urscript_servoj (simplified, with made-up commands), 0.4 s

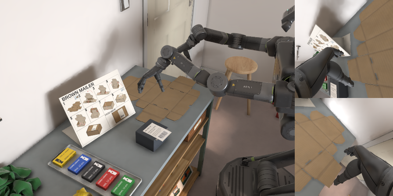R joints 74 41 -53 92 51 -91 44, 591 -245 914, -12 1 -99, 99 -10 -12, 96, tips 15 -12 123, 21 106 124, 4 106 125, -13 107 122, -28 104 102. L joints 87 -7 -50 33 18 -88 28, 698 82 916, -16 33 -93, -99 -12 12, 96, tips 15 12 123, 21 -106 124, 4 -106 125, -13 -107 122, -28 -104 102. Torso joints 225. Base. Camera 387 1369 1831, 20 -78 -59, -97 -25 0
right: servoj([1.2945, 0.7141, -0.9216, 1.6022, 0.8910, -1.5840, 0.7636])
right: rq_move(0)
right: set_thumb([0.015, -0.012, 0.123])
right: set_index([0.021, 0.106, 0.124])
right: set_middle([0.004, 0.106, 0.125])
right: set_ring([-0.013, 0.107, 0.122])
right: set_little([-0.028, 0.104, 0.102])
left: servoj([1.5183, -0.1229, -0.8700, 0.5833, 0.3064, -1.5413, 0.4896])
left: rq_move(0)
left: set_thumb([0.015, 0.012, 0.123])
left: set_index([0.021, -0.106, 0.124])
left: set_middle([0.004, -0.106, 0.125])
left: set_ring([-0.013, -0.107, 0.122])
left: set_little([-0.028, -0.104, 0.102])
set_torso([0.225])
set_base([0.000, 0.000, 0.0000])

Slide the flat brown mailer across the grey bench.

right: servoj([1.1510, 0.7073, -0.9727, 1.5721, 0.7943, -1.4188, 0.7931])
left: servoj([1.3628, 0.0322, -1.0273, 0.7723, 0.4444, -1.3625, 0.4200])
set_base([0.000, 0.000, 0.0005])
